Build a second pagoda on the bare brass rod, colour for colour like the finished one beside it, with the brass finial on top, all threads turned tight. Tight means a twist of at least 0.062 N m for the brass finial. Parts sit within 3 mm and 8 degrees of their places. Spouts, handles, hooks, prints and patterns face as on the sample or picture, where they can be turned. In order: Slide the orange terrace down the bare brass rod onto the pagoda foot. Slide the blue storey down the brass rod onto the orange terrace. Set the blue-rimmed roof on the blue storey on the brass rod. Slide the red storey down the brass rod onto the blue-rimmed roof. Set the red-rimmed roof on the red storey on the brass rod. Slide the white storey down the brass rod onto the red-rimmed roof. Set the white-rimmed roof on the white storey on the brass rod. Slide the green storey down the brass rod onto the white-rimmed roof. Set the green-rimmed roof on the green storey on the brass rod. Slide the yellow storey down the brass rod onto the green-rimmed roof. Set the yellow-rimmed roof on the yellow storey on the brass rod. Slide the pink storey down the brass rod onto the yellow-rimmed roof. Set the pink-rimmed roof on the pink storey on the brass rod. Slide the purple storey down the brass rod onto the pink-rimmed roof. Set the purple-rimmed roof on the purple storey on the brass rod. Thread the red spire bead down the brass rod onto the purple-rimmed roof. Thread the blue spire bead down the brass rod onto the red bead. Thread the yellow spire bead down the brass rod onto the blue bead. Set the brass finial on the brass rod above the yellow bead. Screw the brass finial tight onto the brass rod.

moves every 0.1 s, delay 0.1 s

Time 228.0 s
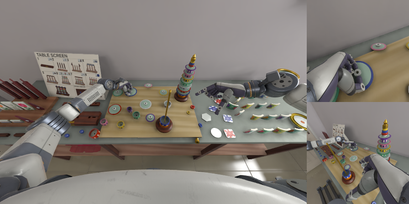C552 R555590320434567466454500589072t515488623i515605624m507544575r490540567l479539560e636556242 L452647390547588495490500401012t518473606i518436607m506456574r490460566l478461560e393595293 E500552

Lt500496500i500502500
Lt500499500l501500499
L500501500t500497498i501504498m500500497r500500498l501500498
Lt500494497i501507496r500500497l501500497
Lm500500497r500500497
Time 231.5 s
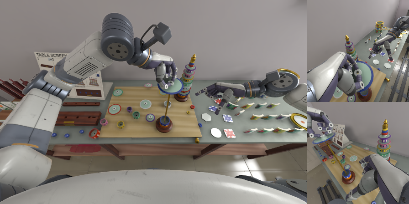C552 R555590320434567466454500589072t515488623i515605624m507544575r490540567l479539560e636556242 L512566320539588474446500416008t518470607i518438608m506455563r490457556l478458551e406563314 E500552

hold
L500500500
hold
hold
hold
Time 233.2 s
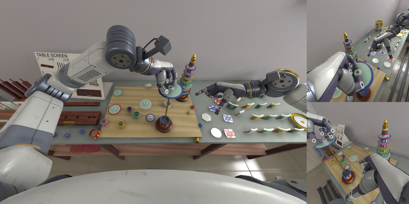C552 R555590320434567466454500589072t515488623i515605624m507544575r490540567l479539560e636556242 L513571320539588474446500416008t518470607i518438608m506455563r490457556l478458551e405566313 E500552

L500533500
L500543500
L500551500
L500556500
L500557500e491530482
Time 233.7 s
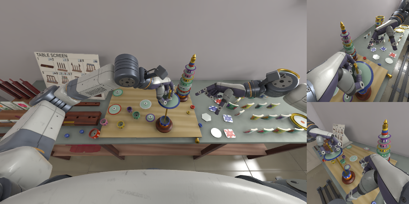C552 R555590320434567466454500589072t515488623i515605624m507544575r490540567l479539560e636556242 L513588320539588474446500416008t518470607i518438608m506455563r490457556l478458551e402577309 E500552

L500557500500499500500e492528482
L499557500e493527481
L500556500e495527481
L500552500e496524482
L500542500t501493497i501509495e498519486
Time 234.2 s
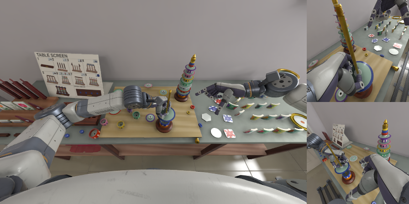C552 R555590320434567466454500589072t515488623i515605624m507544575r490540567l479539560e636556242 L513614320540588474446499416008t518470607i518438608m506455563r490457556l478458551e399592300 E500552

L499531500t501495498i501507497e498513490
L500517500t500498499i500502499
L500508500t499501500i500499500
Lt500503500i500497500
Lt500506500i500495500
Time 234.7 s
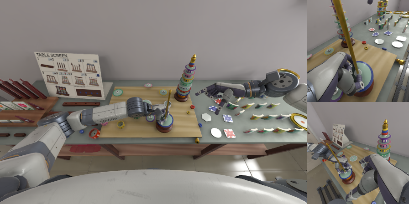C552 R555590320434567466454500589072t515488623i515605624m507544575r490540567l479539560e636556242 L513630320540588474446500416009t518470607i518437609m506455563r490457556l478458551e399598295 E500552

Lt499509500i499491499m500501505r500502503l501502502
Lt499505500i499493499m500500506r500503504l501503503
L498495501m500500506r500502506l500501504
L496489502m500500506l500500503
L494485504m500501505l500500502
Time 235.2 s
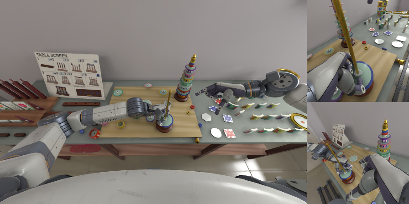C552 R555590320434567466454500589072t515488623i515605624m507544575r490540567l479539560e636556242 L512630320540588474446499416021t517478607i517428608m506456569r490460560l478461554e398597295 E500552

L495485503r500500502l501500502
L497490503r500500502
L499496501i499501500r500500502l500500502
Lr500500502l500500502
hold
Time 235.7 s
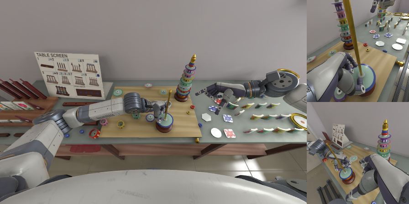C552 R555590320434567466454500589072t515488623i515605624m507544575r490540567l479539560e636556242 L511625321540588474446500416021t517478607i517428608m506457574r490460564l479461557e397595296 E500552

Ll501500501
hold
Ll500500501
Lt500502504i499496506
Lt501510513i498486515
Lt502523516i498474515
Lt499529511i500473508
Lt498523503
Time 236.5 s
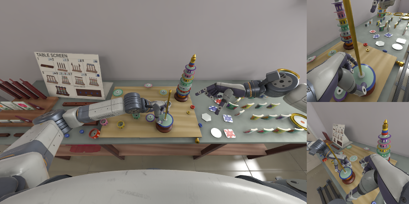C552 R555590320434567466454500589072t515488623i515605624m507544575r490540567l479539560e636556242 L511625321540588474446500416048t518495623i514406624m506457574r490460566l478461560e397595296 E500552

Li501493499
Lt499504499
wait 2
L499499500t500499500i500501500
L495497503t500488502i500511502
L488495507t500488501i500512501
L476490513500499500500t500496501i500505501
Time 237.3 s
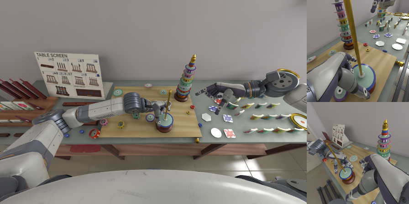C552 R555590320434567466454500589072t515488623i515605624m507544575r490540567l479539560e636556242 L510624321540588474446500416066t516508624i515398625m506457574r490460566l478461560e396594296 E500552

L464487517500497499500t500494501i500507501m500500499r500500499l501500499
L453489515499493498500t500496500i500506500m500500501r500500501l501500500
L445494509498488498500t500498499i500503499r500500501
L441497504498484497500t500500499i500501499e455482459
L440499501498482497500i500501500e456479455
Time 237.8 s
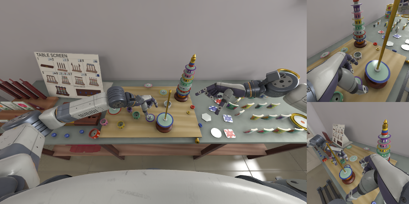C552 R555590320434567466454500589072t515488623i515605624m507544575r490540567l479539560e636556242 L492620327543587477454499411049t516498625i515411625m506457574r490460566l479461560e381587288 E500552

L440500499498482497500t500494501i500507501m500500499r500500499l500500499
L441501498498482497500t500497500i500500501l500501500
L441502495498481497500i500498500
L442504491498481497500
L442505486498481497500t499500500m500500501
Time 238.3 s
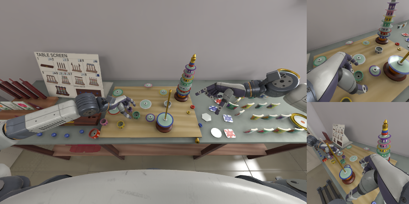C552 R555590320434567466454500589072t515488623i515605624m507544575r490540567l479539560e636556242 L463619328553584490484498401046t516495625i515412626m506457574r490460566l479461560e362575264 E500552

L443507482498481497500l500499500
L445509479498481497500
L446510476498481497500
L448511473497482497500
L449511472497482496500
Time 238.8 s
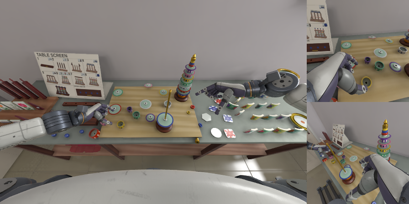C552 R555590320434567466454500589072t515488623i515605624m507544575r490540567l479539560e636556242 L438622321558581504513496401047t515495625i515411625m506457575r490460566l479461560e354552240 E500552

L449511472498482496500
L450512473498482497500
L461519479498485498500
L472526485498489498500
L485526492
